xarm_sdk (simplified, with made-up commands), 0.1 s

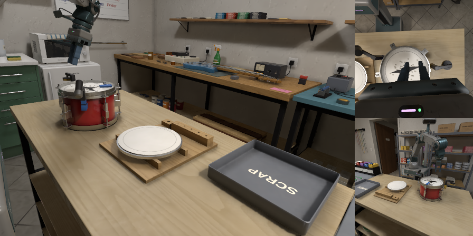R 442 438 245, -35 -1 -94, -10 99 3, 24. Base. Camera 198 -491 381, 60 70 -37, 77 -63 6
arm.set_servo_cartesian([441.7, 437.5, 245.2, 178.1, -20.3, -173.3])
arm.set_gripper_position(185)
base.move(0.0, 0.0, 0.0)

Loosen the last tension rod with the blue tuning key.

arm.set_servo_cartesian([454.1, 426.0, 241.6, 177.0, -25.9, -190.9])
